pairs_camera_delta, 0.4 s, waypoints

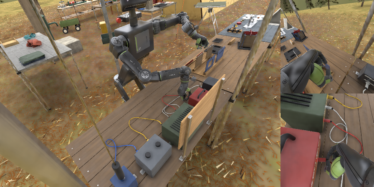R 373 38 1115, 63 63 46, -72 69 4, 0, tips 15 38 106, 20 54 108, 7 45 62, -10 43 56, -22 42 51. L 518 -365 1198, 22 95 22, -96 25 -13, 10, tips 17 -29 106, 17 -65 108, 6 -44 74, -10 -40 66, -22 -40 59. Base. Camera 827, -11 -75 -65

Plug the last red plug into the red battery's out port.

R: position x=+5 y=-1 z=-5 rotation rx=-0.3 ry=+0.3 rz=-0.3 grip=+1 thumb thumb_x=+4 thumb_y=+11 thumb_z=-6 index index_x=+1 index_y=-12 index_z=-7 middle middle_x=+0 middle_y=+0 middle_z=+0 ring ring_x=+0 ring_y=-1 ring_z=+1 little little_x=+1 little_y=+0 little_z=+0 | L: position x=+0 y=+0 z=+0 rotation rx=+0.1 ry=+0.0 rz=+0.0 grip=+1 thumb thumb_x=+0 thumb_y=+1 thumb_z=+1 index index_x=+0 index_y=+0 index_z=+0 middle middle_x=+0 middle_y=+0 middle_z=+1 ring ring_x=+0 ring_y=+0 ring_z=+0 little little_x=+0 little_y=+0 little_z=-1 | base forward=+0 left=+0 turn_left=+0.0
